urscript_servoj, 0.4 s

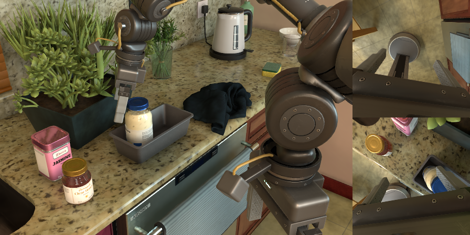R joints -31 126 17 95 -55 20 130, 522 -563 193, 25 -4 -97, -15 -99 0, 110. L joints 132 -4 -105 109 -58 33 -153, 386 -35 227, 0 0 -100, 0 -100 0, 110. Torso joints 771. Camera 616 276 627, -24 -84 -49, -96 28 0
servoj([-0.5416, 2.2041, 0.2920, 1.6560, -0.9540, 0.3413, 2.2628]) # right
rq_move(0) # right
servoj([2.3011, -0.0736, -1.8308, 1.9043, -1.0119, 0.5832, -2.6625]) # left
rq_move(0) # left
set_torso([0.771])

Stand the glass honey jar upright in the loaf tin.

servoj([-0.8160, 2.3824, 0.4583, 1.5656, -0.8730, 0.3081, 2.5721]) # right
servoj([2.3006, -0.0731, -1.8312, 1.9035, -1.0116, 0.5838, -2.6637]) # left
